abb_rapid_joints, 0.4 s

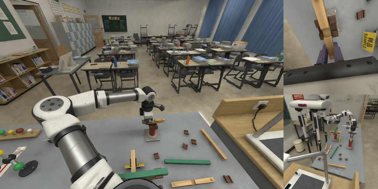R joints -49 106 93 121 77 79 20, 647 -87 172, 0 0 -100, -100 1 0, 17. Torso joints 675. Base. Camera 257 -10 682, 80 -9 -59, -11 -99 0
MoveAbsJ [-48.6,106.2,93.1,120.6,77.3,79.2,20.0], vmax, fine, tool0;
g_MoveTo 16.9;
Set_torso [675.2];
Set_base [0.0,0.0,0.0];

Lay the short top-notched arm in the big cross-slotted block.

MoveAbsJ [-48.4,104.7,95.5,121.3,80.3,77.1,19.2], vmax, fine, tool0;
g_MoveTo 0.0;
